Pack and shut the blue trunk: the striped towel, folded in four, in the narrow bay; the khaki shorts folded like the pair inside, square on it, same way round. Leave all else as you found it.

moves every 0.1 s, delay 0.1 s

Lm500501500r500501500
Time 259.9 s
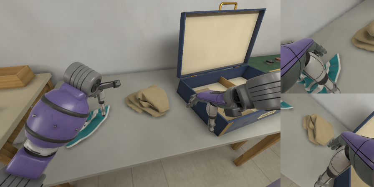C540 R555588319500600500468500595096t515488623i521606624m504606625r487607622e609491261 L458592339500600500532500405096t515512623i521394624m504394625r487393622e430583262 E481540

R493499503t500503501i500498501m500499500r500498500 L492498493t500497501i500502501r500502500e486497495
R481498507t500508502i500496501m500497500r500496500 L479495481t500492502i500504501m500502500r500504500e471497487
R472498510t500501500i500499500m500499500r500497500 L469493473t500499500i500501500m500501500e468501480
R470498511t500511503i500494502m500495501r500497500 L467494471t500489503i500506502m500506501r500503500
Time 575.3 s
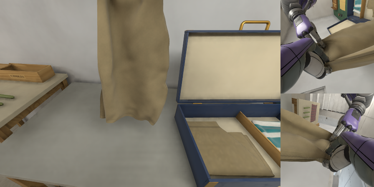C536 R507486339486540590401495487003t516542623i522559625m504560624r487555622e594509279 L478486339514540590401506513001t516459622i520443624m504442625r487446622e396507268 E500536

B500484500
B500481500
B500478500
B500476500
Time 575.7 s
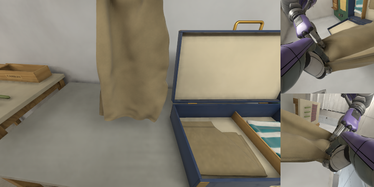C536 R507486339486540590401495487003t516542623i522559625m504560624r487555622e592509279 L478486339514540590401506513001t516459622i520443624m504442625r487446622e395507268 E500536

B500473500
B500470500
B500468501
B500467501
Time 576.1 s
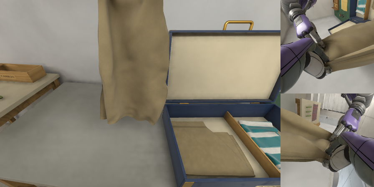C536 R507486339486540590401495487003t516542623i522559625m504560624r487555622e593509279 L478486339514540590401506513001t516459622i520443624m504442625r487446622e395507268 E500536

B500465500
B500463500
B500463500
B500462500
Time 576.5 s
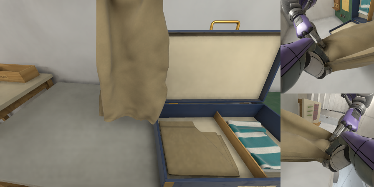C536 R507486339486540590401495487003t516542623i522559625m504560624r487555622e591509279 L478486339514540590401506513001t516459622i520443624m504442625r487446622e393507268 E500536

B500461500
B500461500
B500461500
B500463500
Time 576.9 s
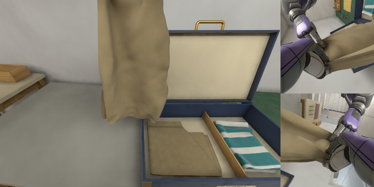C536 R507486339486540590401494487003t516542623i522559625m504560624r487555622e591509279 L478486339514540590401506513001t516459622i520443624m504442625r487446622e393507268 E500536

B500463501
B500464500
B500466500
B500468500
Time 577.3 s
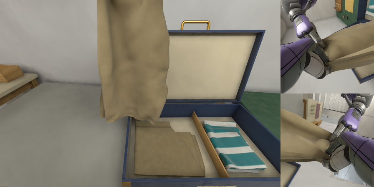C536 R507486339486540590401495487003t516542623i522559625m504560624r487555622e591509279 L478486339514540590401506513001t516459622i520443624m504442625r487446622e393507268 E500536

B500469500
B500471500
B500474500
B500476500
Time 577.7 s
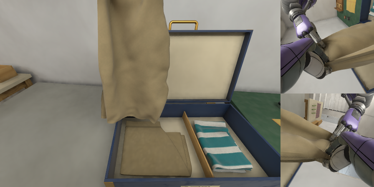C536 R507486339486540590401495487003t516542623i522559625m504560624r487555622e591509279 L478486339514540590401506513001t516459622i520443624m504442625r487446622e394507268 E500536

B500480500
B500482501
B500486501
B500490500
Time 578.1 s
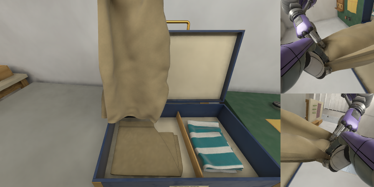C536 R507486339486540590401494487003t516542623i522559625m504560624r487555622e593509279 L478486339514540590401506513001t516459622i520443624m504442625r487446622e395507268 E500536

B500493499
hold
hold
hold
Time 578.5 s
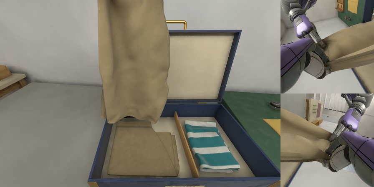C536 R507486339486540590401494487003t516542623i522559625m504560624r487555622e593509279 L478486339514540590401506513001t516459622i520443624m504442625r487446622e395507268 E500536

hold
hold
hold
hold
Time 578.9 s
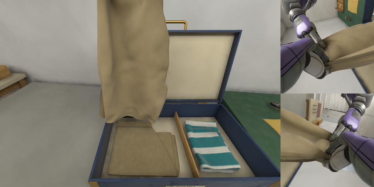C536 R507486339486540590401495487003t516542623i522559625m504560624r487555622e593509279 L478486339514540590401506513001t516459622i520443624m504442625r487446622e395507268 E500536

E500509
E500528
E500546
E500549
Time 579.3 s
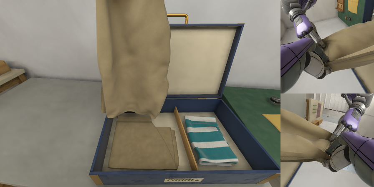C540 R507485340486540590401495487003t516542623i522559625m504560624r487555622e593508280 L478485339514540590401506513001t516459622i520443624m504442625r487446622e395505269 E500539

hold
hold
hold
hold
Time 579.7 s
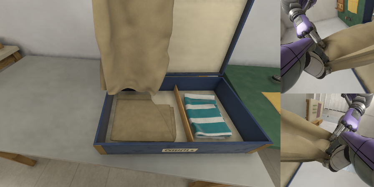C548 R507482341486540590401495487003t516542623i522559625m504560624r487555622e593505281 L478482341514540590401506513001t516459622i520443624m504442625r487446622e395502270 E500548

hold
hold
hold
hold
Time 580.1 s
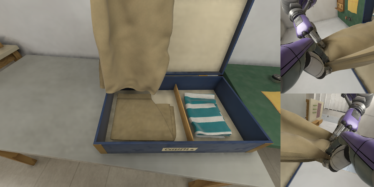C548 R507482341486540590401495487003t516542623i522559625m504560624r487555622e593505281 L478482341514540590401506513001t516459622i520443624m504442625r487446622e395502270 E500548

hold
hold
hold
hold
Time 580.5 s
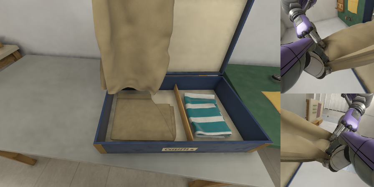C548 R507482341486540590401495487003t516542623i522559625m504560624r487555622e593505281 L478482341514540590401506513001t516459622i520443624m504442625r487446622e395502270 E500548

hold
hold
hold
hold
hold
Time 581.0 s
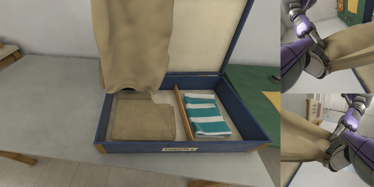C548 R507482341486540590401495487003t516542623i522559625m504560624r487555622e593505281 L478482341514540590401506513001t516459622i520443624m504442625r487446622e395502270 E500548

hold
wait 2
R501501500 L501501500
R506504504 L506504504
R511507507499500500500 L511508507499500500500
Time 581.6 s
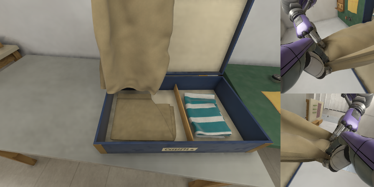C548 R508482341486540590401495487003t516542623i522559625m504560624r487555622e594505281 L478482341514540590401506513001t516459622i520443624m504442625r487446622e396502271 E500548

R514509509 L514509509
R514510509499500500500 L514509509499500500500
R514510509 L514509509499500500500
R513510509498500500500 L513509509499500500500
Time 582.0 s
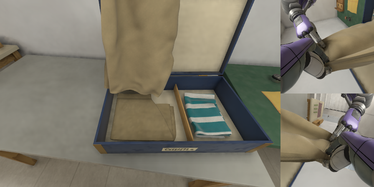C548 R513486344486541590401494487003t516542623i522559625m504560624r487555622e596508280 L483486344514542590401506513001t516459622i520443624m504442625r487446622e399502274 E500548

R514509509 L513510509499500500500
R514509508 L512510508499500500500
R511512507498500500500 L511512507498500500500
R507514506497500500500 L507514506498500500500
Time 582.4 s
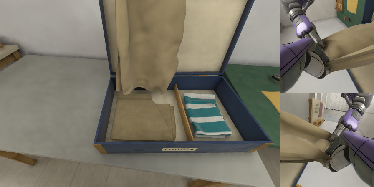C548 R519491349486543589401494487003t516542623i522559625m504560624r487555622e599513279 L490491349514544589401506513001t516459622i520443624m504442625r487446622e403503278 E500548

R505515506497501500500 L505515506498500500500e502502503
R505515506497501500500 L505515505497500500500
R505516505497500500500 L506515505497500500500
R506516505497500500500 L506516506497500500500
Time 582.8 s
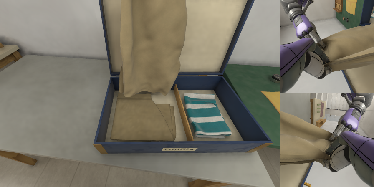C548 R522498351486547587401493488003t516542623i522559625m504560624r487555622e601517279 L492498351514547587401507512001t516459622i520443624m504442625r487446622e404505280 E500548

R506515506498500500500 L505515506498500500500
R506514506498500500500 L505514505498500500500
R506515506497500500500e503504497 L506515505497500500500
R505514505497500500500 L506514505497500500500
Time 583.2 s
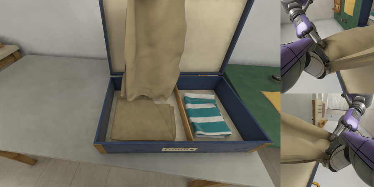C548 R525505354486550585401493488003t516542623i522559625m504560624r487555622e602520278 L495505354514551585401507512001t516459622i520443624m504442625r487446622e406507283 E500548

R503509503 L503509503
hold
hold
L500499500
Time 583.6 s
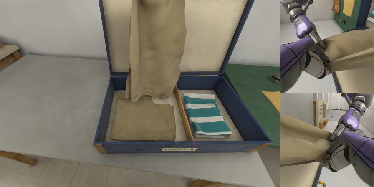C548 R526508355486552584401493488003t516542623i522559625m504560624r487555622e603520277 L496508355514553584401507512001t516459622i520443624m504442625r487446622e406508283 E500548

hold
L500500500
hold
hold
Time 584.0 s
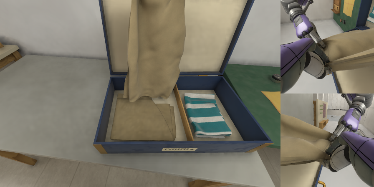C548 R526508355486552584401493488003t516542623i522559625m504560624r487555622e603520278 L496508355514552584401507512001t516459622i520443624m504442625r487446622e407508283 E500548

hold
hold
hold
hold
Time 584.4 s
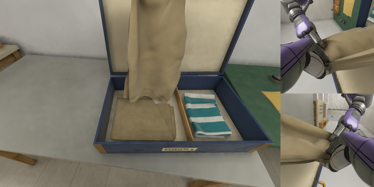C548 R526508355486552584401493488003t516542623i522559625m504560624r487555622e603520278 L496508355514552584401507512001t516459622i520443624m504442625r487446622e406508283 E500548

hold
hold
hold
hold
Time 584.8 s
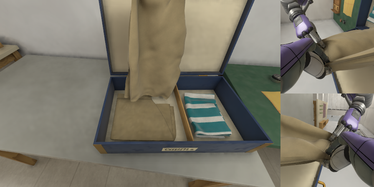C548 R526508355486552584401493488003t516542623i522559625m504560624r487555622e603520278 L496508355514552584401507512001t516459622i520443624m504442625r487446622e406508283 E500548

hold
hold
hold
hold
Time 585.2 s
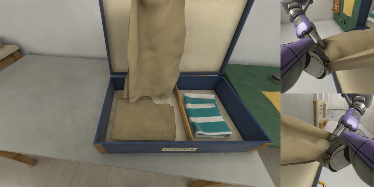C548 R526508355486552584401493488003t516542623i522559625m504560624r487555622e603520278 L496508355514552584401507512001t516459622i520443624m504442625r487446622e406508283 E500548

hold
hold
hold
hold
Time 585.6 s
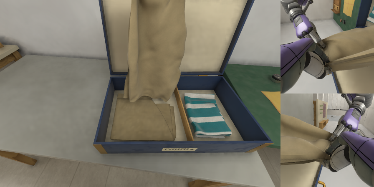C548 R526508355486552584401493488003t516542623i522559625m504560624r487555622e603520278 L496508355514552584401507512001t516459622i520443624m504442625r487446622e406508283 E500548

hold
hold
hold
hold
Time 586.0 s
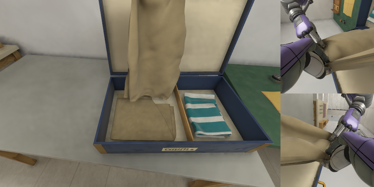C548 R526508355486552584401493488003t516542623i522559625m504560624r487555622e603520278 L496508355514552584401507512001t516459622i520443624m504442625r487446622e406508283 E500548

hold
hold
hold
hold
